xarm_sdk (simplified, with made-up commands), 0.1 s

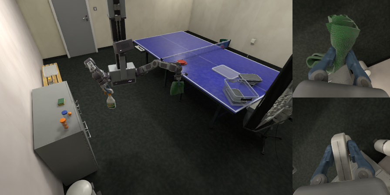R 420 -193 361, 20 45 -87, 92 -40 0, 23. L 398 544 277, 16 11 -98, 90 -43 10, 8. Base. Camera 1575 -215 1227, -72 24 -65, 30 95 1
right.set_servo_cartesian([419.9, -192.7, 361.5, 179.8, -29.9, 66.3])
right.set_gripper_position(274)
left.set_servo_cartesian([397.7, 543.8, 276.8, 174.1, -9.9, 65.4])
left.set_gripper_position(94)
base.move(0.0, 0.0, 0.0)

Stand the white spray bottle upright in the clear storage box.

right.set_servo_cartesian([420.0, -191.6, 362.4, 179.8, -29.9, 66.3])
right.set_gripper_position(0)
left.set_servo_cartesian([398.2, 544.8, 277.5, 174.1, -9.9, 65.6])
left.set_gripper_position(52)
base.move(10.1, 47.7, 0.4)
